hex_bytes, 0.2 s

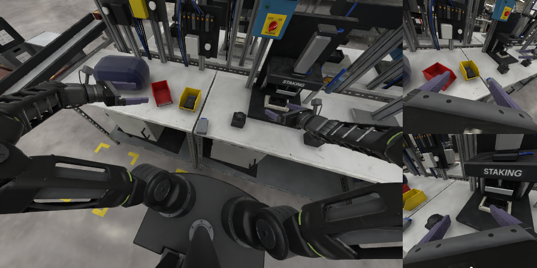R 391 524 453, -19 52 83, 96 -9 28, 110. L -283 431 469, 66 49 56, 65 0 -76, 110. Camera 687, 0 86 50, 100 0 0

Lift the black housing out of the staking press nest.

7B38FA9046867F1921000800800800800800800000
